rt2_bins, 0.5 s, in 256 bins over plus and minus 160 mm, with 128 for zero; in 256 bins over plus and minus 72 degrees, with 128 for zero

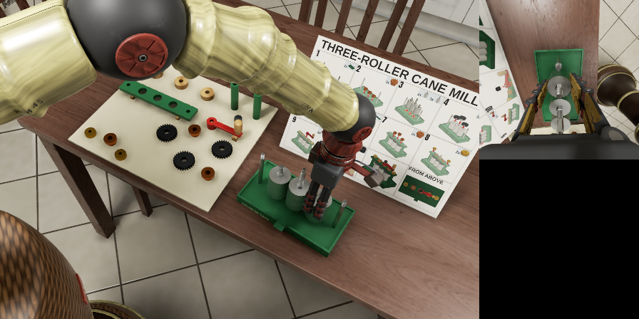R 726 -46 96, 0 1 -100, -88 -48 0, 48. Camera 356 -373 898, 26 51 -82, 90 -44 1

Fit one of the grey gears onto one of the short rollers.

0 128 128 128 128 128 128 134
